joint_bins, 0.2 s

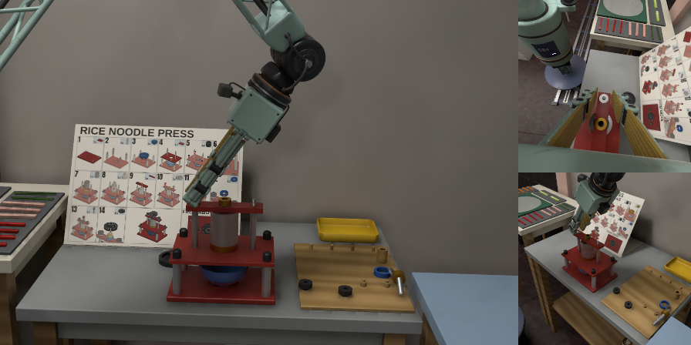R joints -11 34 102 20 74 25, 603 224 977, -51 23 -83, 41 91 0, 38. Torso joints 26. Camera 194 -965 1406, 40 87 -30, 91 -41 3

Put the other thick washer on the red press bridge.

128 125 126 128 133 130 76 128
